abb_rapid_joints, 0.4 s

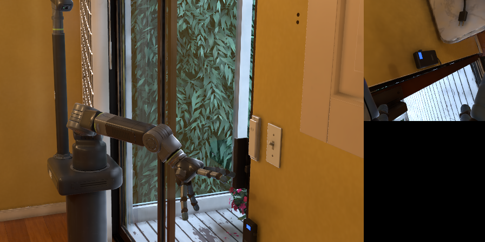R joints -68 -69 -108 57 131 -41 10, 224 -765 955, 51 -55 -66, -5 75 -66, 150, tips 0 -113 127, 115 0 129, 0 113 129, -113 0 129. Camera -470 -2193 1585, 37 90 -24, 93 -38 1
MoveAbsJ [-67.7,-68.8,-107.6,57.3,130.9,-40.7,9.8], vmax, fine, tool0;
g_MoveTo 150.1;
Set_thumb [0.0,-113.2,127.0];
Set_index [114.6,0.0,128.8];
Set_middle [0.0,113.1,129.3];
Set_ring [-113.4,0.0,129.2];

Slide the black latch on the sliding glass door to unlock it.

MoveAbsJ [-74.7,-70.7,-109.4,52.1,128.4,-40.1,12.7], vmax, fine, tool0;
Set_thumb [0.0,-113.9,127.3];
Set_index [114.6,0.0,129.1];
Set_middle [0.0,113.7,129.0];
Set_ring [-114.2,0.0,128.1];
